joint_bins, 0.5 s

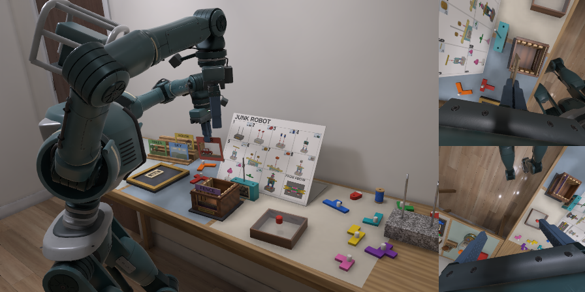R joints 153 35 -119 95 -41 99 -130, 377 -177 451, 0 0 -100, 0 100 0, 110. L joints 93 67 -74 128 -81 99 26, 356 247 248, 9 -4 -100, -59 -81 -2, 2. Torso joints 393. Base. Camera 354 -1004 682, 3 94 -35, 100 -6 -6

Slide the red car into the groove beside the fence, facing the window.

128 128 128 128 128 128 128 255 116 76 117 136 107 116 184 0 128 128 128 128
